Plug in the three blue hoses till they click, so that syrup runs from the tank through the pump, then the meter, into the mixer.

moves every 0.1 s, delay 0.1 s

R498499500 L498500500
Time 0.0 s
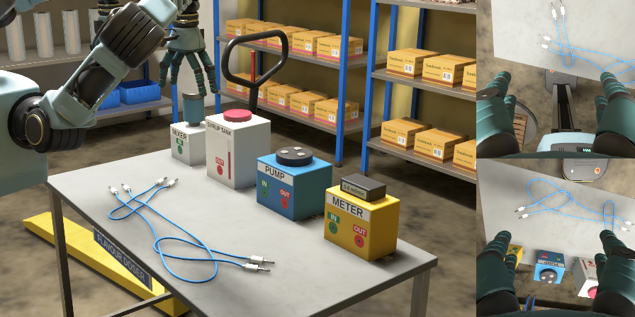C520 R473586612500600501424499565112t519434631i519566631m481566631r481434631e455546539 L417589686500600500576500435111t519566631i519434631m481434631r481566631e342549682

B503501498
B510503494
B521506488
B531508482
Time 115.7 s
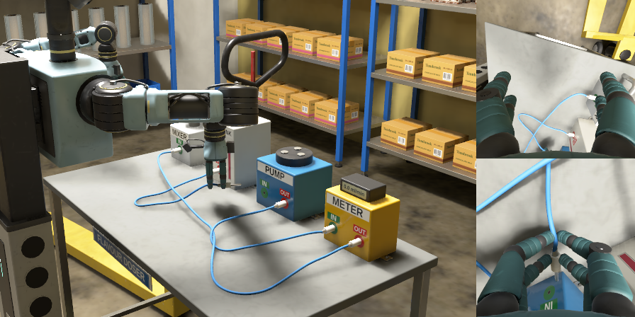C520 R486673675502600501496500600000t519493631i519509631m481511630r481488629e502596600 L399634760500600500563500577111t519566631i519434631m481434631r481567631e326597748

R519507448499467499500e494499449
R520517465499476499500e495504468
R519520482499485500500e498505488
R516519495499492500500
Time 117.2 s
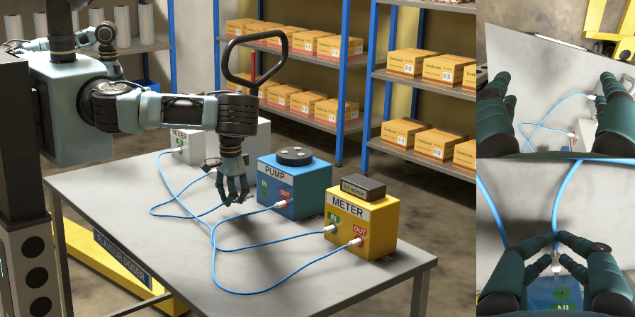C520 R498677656502600501449500586000t519493631i519509631m481511630r481488629e501596583 L399634760500600500563500577111t519566631i519434631m481434631r481567631e326598748

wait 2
R502500501500499500500
R505501503500498500500
R511502507500497500500
R516502510500495500500
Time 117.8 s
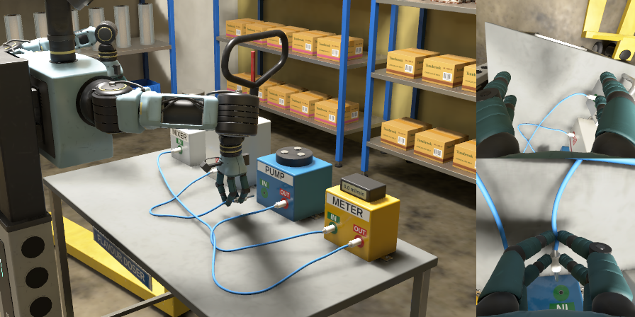C520 R498677657502600501449500586000t519493631i519509631m481511630r481488629e502596584 L399634760500600500563500577111t519566631i519434631m481434631r481567631e326598748

R519502512
R519501513501496500500
R518500512
R516499511
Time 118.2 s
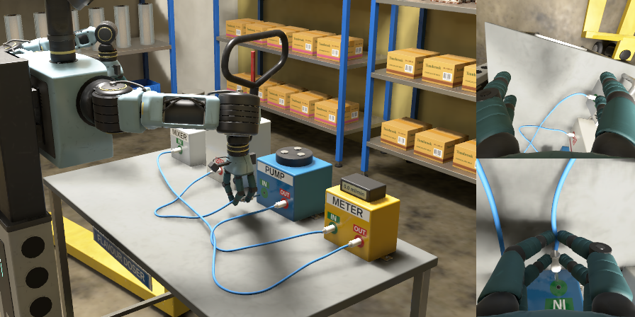C520 R503678660502600501445500584000t519493631i519509631m481511630r481488629e502597587 L399634760500600500563500577111t519566631i519434631m481434631r481567631e326598748

R516499510
R515500510
R515500509500500499500
R515500509
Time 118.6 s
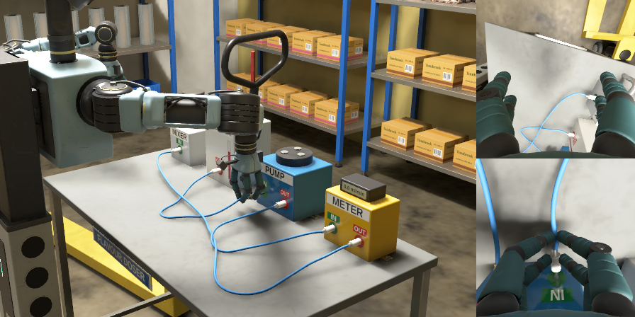C520 R508678664502600502444499583000t519493631i519509631m481511630r481488629e502598591 L399634760500600500563500577111t519566631i519434631m481434631r481567631e326598748

R515500509
R515499509
R516500510
R515501509
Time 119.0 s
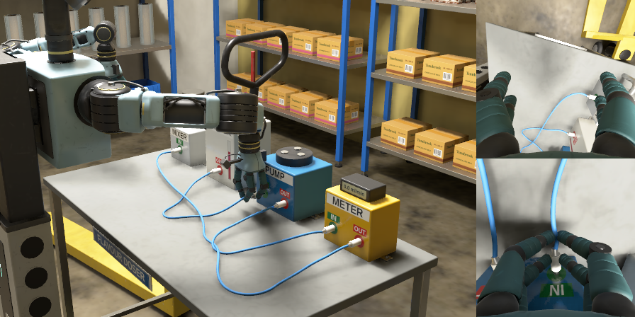C520 R511678666502600501444500583000t519493631i519509631m481511630r481488629e502599594 L398634760500600500563500577111t519566631i519434631m481434631r481567631e326598748

hold
hold
R506501502
R503501500
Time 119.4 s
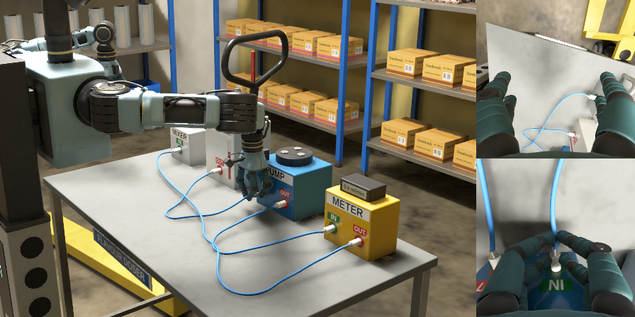C520 R512678667502600501444500583000t519493631i519509631m481511630r481488629e502599595 L398634760500600500563500577111t519566631i519434631m481434631r481567631e326598748

R500501498 L503501501
R498500497e500496496
R497500497
hold
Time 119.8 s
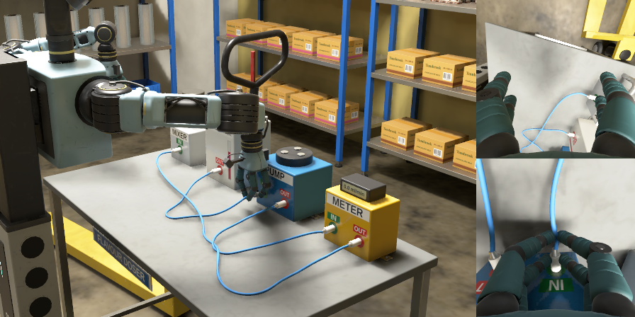C520 R512678667502600502444500583000t519493631i519509631m481511630r481488629e503599594 L399634760500600500563500577111t519566631i519434631m481434631r481567631e326598748

hold
hold
hold
Rt500534472i500453453m500454457r500545459
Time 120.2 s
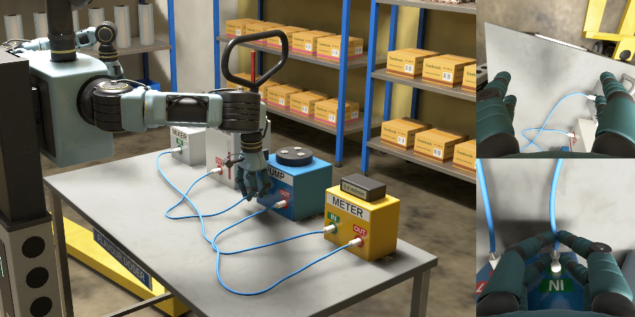C520 R512678667503600502444500583000t519493631i519509631m481511630r481488629e503598593 L399635760500600500563500577111t519566631i519434631m481434631r481567631e326597748

Rt500516489i500472480m500472482r500528483
Rt500489499i500505498m500504499r500497499
Rt500479501i500519501m500517501r500485502
Rt500478501i500523501m500519501r500483501
Rt500486501i500520501r500485501
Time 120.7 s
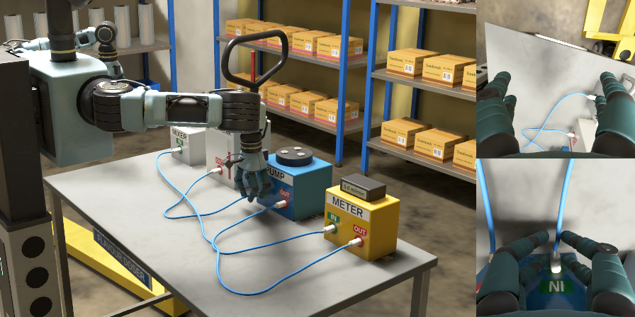C520 R512678667503600502444500583013t519484630i519514630m481516630r481483630e502598593 L399635760500600500563500577111t519566631i519434631m481434631r481567631e325597747

Rt500496500i500508500m500506500r500494500
Ri500501500m500501500r500499500
R500497499t500501500i500497500m500499500
R498492498
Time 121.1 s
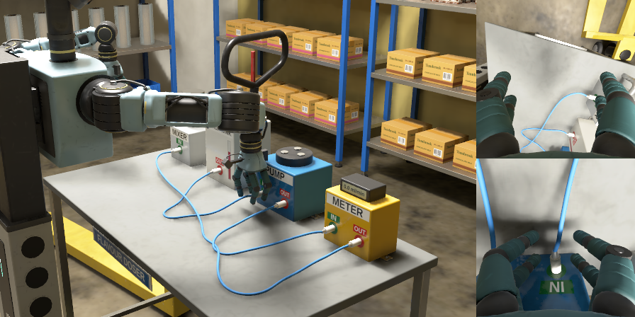C520 R511678667502600502444500583043t519471631i519530631m481529631r481471631e502598593 L399635760500600500563500577111t519566631i519434631m481434631r481567631e326597747

R495483495
R490474492
R481465487
R471459480500500501500
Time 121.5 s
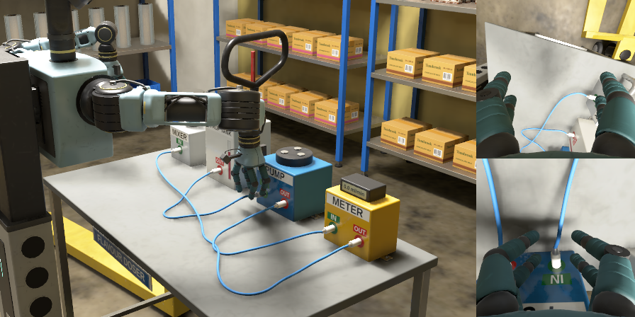C520 R510673665503600502444500583040t519472631i519528631m481529631r481471631e502596591 L399635760500600500563500577111t519566631i519434631m481434631r481567631e326597747

R461456473499500502500e495482470
R454455468e492481466 Le501499500
R450456465
R449458464499500502500
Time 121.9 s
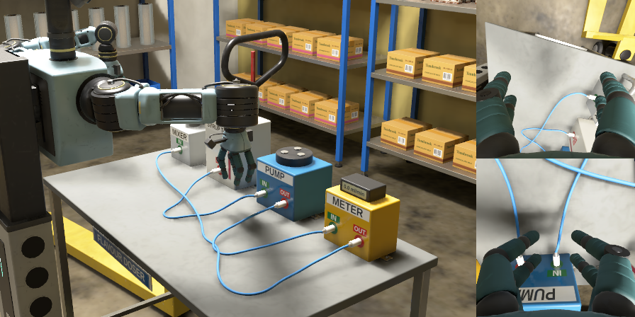C520 R499660657502600502444500583040t519472631i519528631m481529631r481471631e501591582 L399635760500600500563500577111t519566631i519434631m481434631r481567631e325597747

R454463467
R463471473
R475480481498500502500
hold
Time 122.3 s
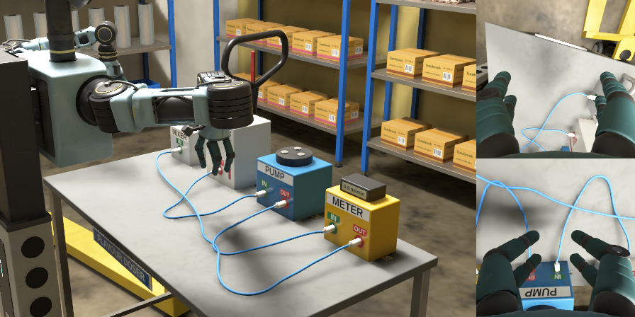C520 R486649648501600502444499583040t519472631i519528631m481529631r481471631e498587572 L399634760500600500563500577111t519566631i519434631m481434631r481567631e326597748

hold
hold
hold
hold
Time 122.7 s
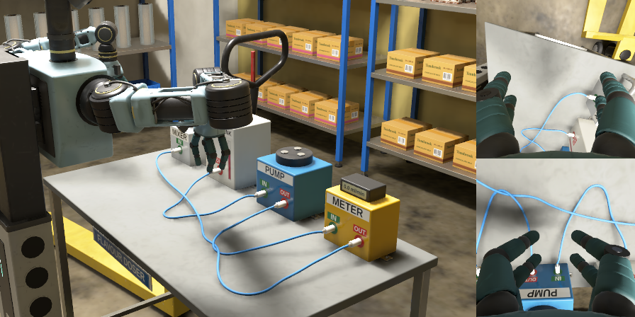C520 R483647646500600500444500583040t519472631i519528631m481529631r481471631e497587571 L399635760500600500563500577111t519566631i519434631m481434631r481567631e326597748

hold
R499500499
hold
hold
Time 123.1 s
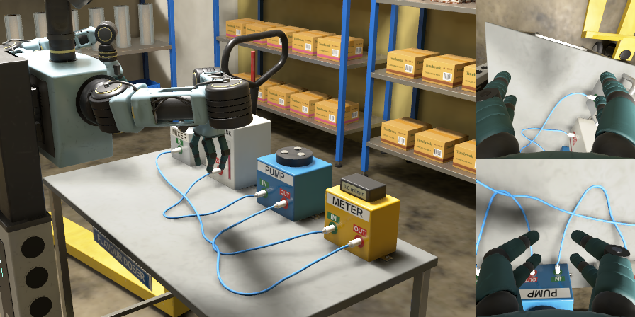C520 R483647646500600500444500583040t519472631i519528631m481529631r481471631e497587571 L399634760500600500563500577111t519566631i519434631m481434631r481567631e326597748

hold
hold
hold
hold
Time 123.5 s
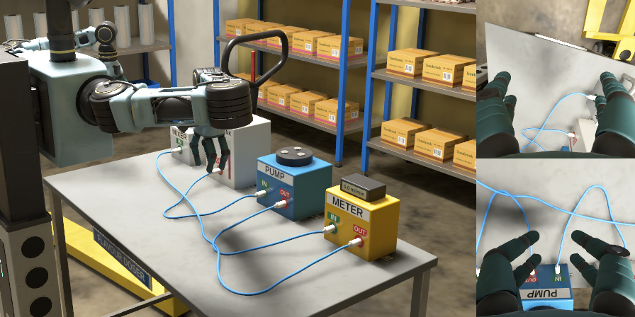C520 R483647646500600500444500583040t519472631i519528631m481529631r481471631e497587571 L399634760500600500563500577111t519566631i519434631m481434631r481567631e326597748

done
